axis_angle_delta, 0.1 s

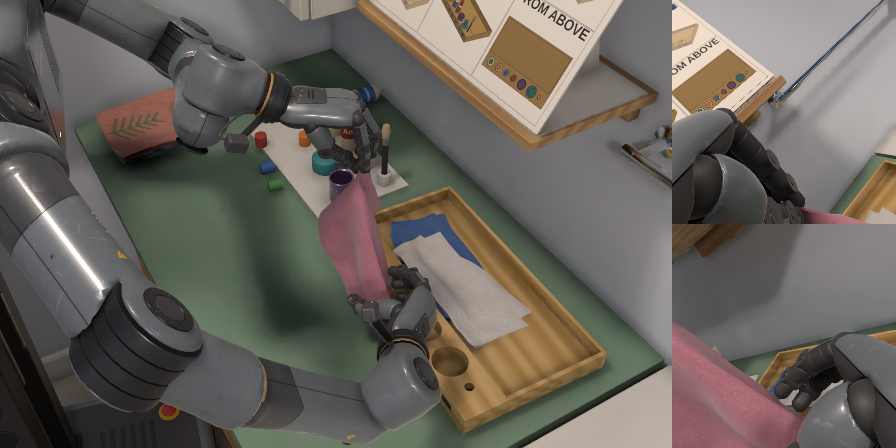R 508 -242 166, -31 86 -40, 94 33 -1, 58, tips 17 10 124, 27 84 125, 6 84 125, -16 85 121. L 506 -159 336, 42 -8 -90, -88 20 -43, 0, tips 16 -39 123, 24 -49 124, 6 -49 123, -13 -47 121. Camera 261 -930 991, 19 70 -69, 96 -27 -1

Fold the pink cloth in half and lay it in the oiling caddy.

right position: -0.3 0.7 -0.3; gripper: 5.8; thumb: 0.0 -0.1 0.0; index: 0.0 0.0 0.0; middle: 0.0 0.0 0.0; ring: 0.0 0.0 0.0
left position: 0.0 0.0 0.0; thumb: 0.6 -3.6 -1.9; index: -0.2 2.0 -1.0; middle: 0.0 0.9 -0.4; ring: 0.0 0.0 0.0
